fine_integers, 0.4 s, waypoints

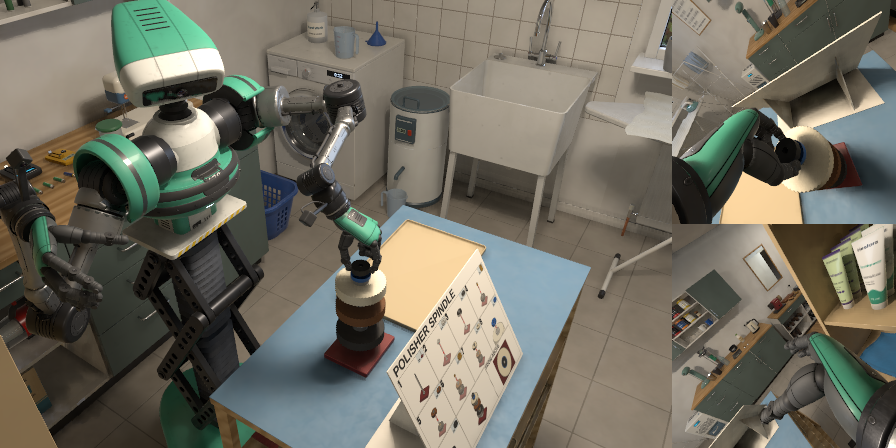R 342 -461 518, 81 49 -32, 51 -86 -3, 96, tips 15 -12 123, 21 106 124, 4 106 125, -13 107 122, -28 104 102. L 520 1 266, 0 0 -100, -97 -26 0, 21, tips 20 -21 124, 14 -70 125, 6 -44 68, -10 -40 60, -21 -39 55. Base. Camera 1018 -836 1076, -45 68 -58, 84 55 -2
34217,-46093,51798,-22313,-5853,-15931,9600,1497,-1203,12307,2111,10564,12424,396,10633,12533,-1253,10668,12163,-2813,10436,10223,52018,54,26593,-24906,19128,43,2117,2010,-2074,12419,1447,-7009,12504,633,-4374,6782,-965,-3956,6040,-2104,-3927,5455,0,0,0

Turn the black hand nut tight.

34211,-46085,51803,-22320,-5851,-15932,9600,1492,-1200,12307,2112,10562,12425,393,10631,12533,-1256,10666,12164,-2815,10434,10224,52039,68,26580,-23630,20689,74,625,1410,-4375,11819,1857,-4743,11814,634,-4377,6383,-961,-4052,5744,-2104,-4027,5255,13,-5,-2
